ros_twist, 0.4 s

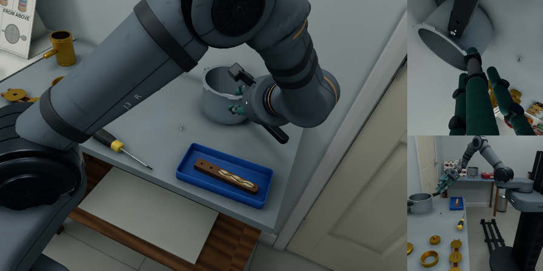R 667 -123 139, 61 47 -64, -50 -40 -77, 36. Base. Camera 66 -242 592, 68 23 -69, 41 -91 10

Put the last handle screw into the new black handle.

twist: {linear: {x: -0.091, y: 0.151, z: -0.089}, angular: {x: 0.01, y: 0.02, z: 0.00}}
gripper: {position: 0.036}
cmd_vel: {linear: {x: 0.000, y: 0.000}, angular: {z: 0.000}}
